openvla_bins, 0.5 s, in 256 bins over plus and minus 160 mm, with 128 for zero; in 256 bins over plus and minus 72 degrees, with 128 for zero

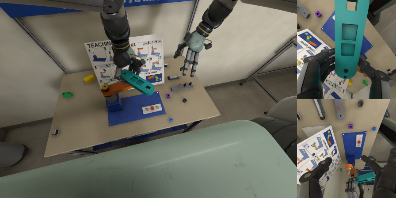R 159 -193 540, -40 53 75, 22 84 -49, 75, tips 0 -47 145, 23 103 129, 0 46 147, -23 100 132. L -95 -108 497, 0 51 86, -60 69 -41, 50, tips 0 35 144, 23 -33 147, 0 -33 147, -23 -33 147. Base. Camera 1482, 0 -50 -86

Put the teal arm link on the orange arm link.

128 128 128 128 128 128 154 128 128 128 128 128 128 128 128 128 128 128 128 148 116 146 129 128 129 71 128 128 128 128 128 128 128 128 128 128 128 128 128 128 128
